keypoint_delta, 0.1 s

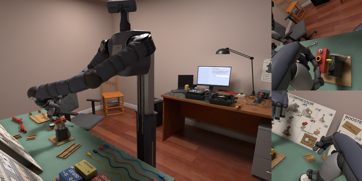R -593 400 1117, 5 81 -58, -52 -47 -71, 46, tips 15 16 124, 24 77 126, 7 77 126, -10 40 66, -21 39 60. L -480 397 922, -1 100 0, -16 0 -99, 0, tips 19 -34 106, 19 -55 108, 6 -44 63, -10 -41 56, -22 -41 52. Base. Camera 1383, 0 23 97, 100 2 0

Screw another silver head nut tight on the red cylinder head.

R499501500502501504498497497t500500500i500500500m500501500r500500500l500500500 L500501502499500497504500505t499501500i500498500m500500501r500500500l500501501 B500500500
